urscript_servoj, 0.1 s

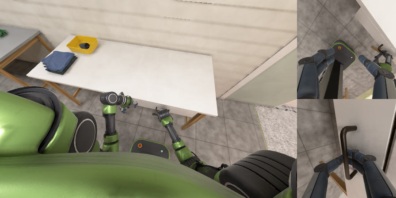R joints -34 -7 94 -3 -82 34, 467 -35 700, 72 0 -70, 70 0 72, 0, tips 0 -4 142, 12 2 144, -12 2 144. L joints 16 -19 139 40 -99 125, 352 217 892, 3 -4 -100, 60 -80 5, 60, tips 0 39 146, 12 -38 147, -12 -38 147. Torso joints 596. Base. Camera 96 15 1583, 47 11 -88, 22 -97 0
servoj([-0.5932, -0.1231, 1.6460, -0.0563, -1.4359, 0.5993]) # right
rq_move(255) # right
set_thumb([0.000, -0.004, 0.142]) # right
set_index([0.012, 0.002, 0.144]) # right
set_middle([-0.012, 0.002, 0.144]) # right
servoj([0.2728, -0.3276, 2.4300, 0.7004, -1.7254, 2.1895]) # left
rq_move(134) # left
set_thumb([0.000, 0.039, 0.146]) # left
set_index([0.012, -0.038, 0.147]) # left
set_middle([-0.012, -0.038, 0.147]) # left
set_torso([0.596])
set_base([0.000, 0.000, 0.0000])

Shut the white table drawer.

servoj([-0.5942, -0.1241, 1.6503, -0.0557, -1.4408, 0.6002]) # right
rq_move(207) # right
set_thumb([0.000, -0.024, 0.145]) # right
set_index([0.012, 0.021, 0.147]) # right
set_middle([-0.012, 0.021, 0.146]) # right
servoj([0.2735, -0.3285, 2.4306, 0.7007, -1.7251, 2.1886]) # left
rq_move(45) # left
set_thumb([0.000, 0.064, 0.146]) # left
set_index([0.012, -0.062, 0.147]) # left
set_middle([-0.012, -0.064, 0.147]) # left
set_base([0.000, 0.000, -0.0001])
